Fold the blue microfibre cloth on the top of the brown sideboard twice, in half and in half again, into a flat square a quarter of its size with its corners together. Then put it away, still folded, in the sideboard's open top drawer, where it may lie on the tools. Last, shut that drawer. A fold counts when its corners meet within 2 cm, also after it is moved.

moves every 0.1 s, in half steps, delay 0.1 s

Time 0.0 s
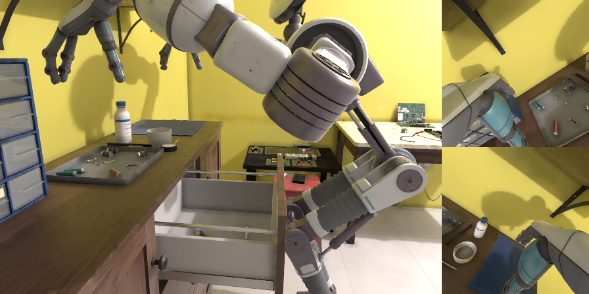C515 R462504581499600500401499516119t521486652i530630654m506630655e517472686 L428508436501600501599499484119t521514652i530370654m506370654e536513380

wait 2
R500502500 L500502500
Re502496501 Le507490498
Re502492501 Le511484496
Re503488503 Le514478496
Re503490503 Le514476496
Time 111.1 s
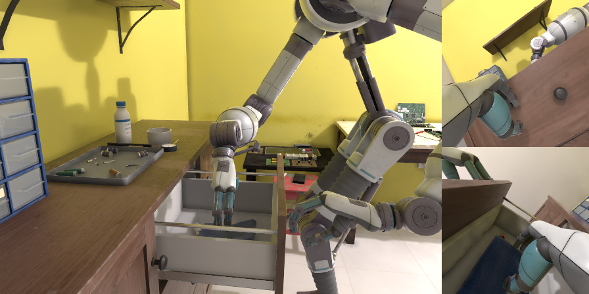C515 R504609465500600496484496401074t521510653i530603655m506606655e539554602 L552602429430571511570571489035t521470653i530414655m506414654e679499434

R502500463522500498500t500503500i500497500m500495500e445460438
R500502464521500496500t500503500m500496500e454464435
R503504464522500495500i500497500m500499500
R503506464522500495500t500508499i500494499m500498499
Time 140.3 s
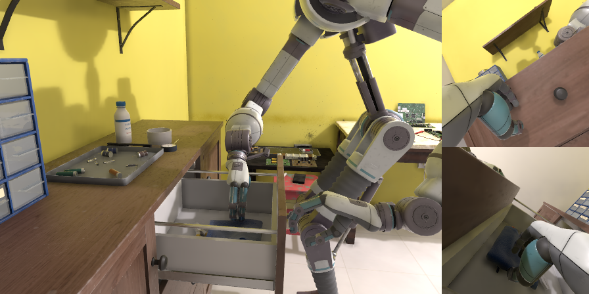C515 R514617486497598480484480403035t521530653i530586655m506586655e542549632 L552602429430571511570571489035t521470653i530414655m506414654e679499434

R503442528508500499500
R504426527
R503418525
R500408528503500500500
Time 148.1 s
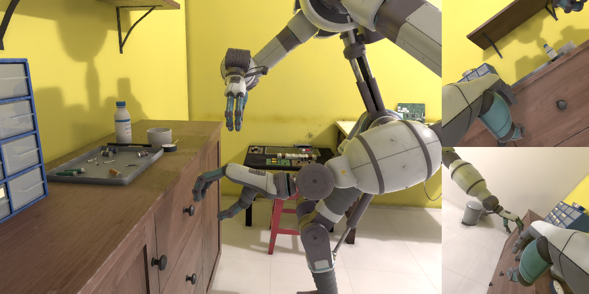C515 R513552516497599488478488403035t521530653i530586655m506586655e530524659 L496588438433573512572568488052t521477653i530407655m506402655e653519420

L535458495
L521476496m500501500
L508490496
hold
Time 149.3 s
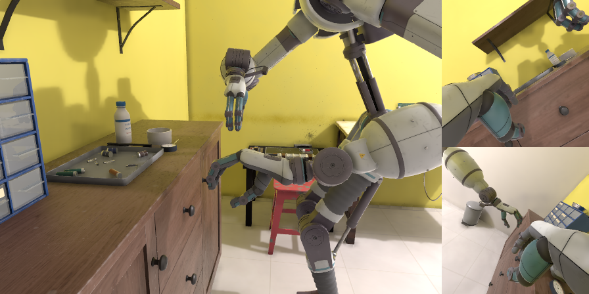C515 R513552516497599488478488403035t521530653i530586655m506586655e530524659 L504578437432573512572569488050t521477653i530407655m506407654e661510419

done
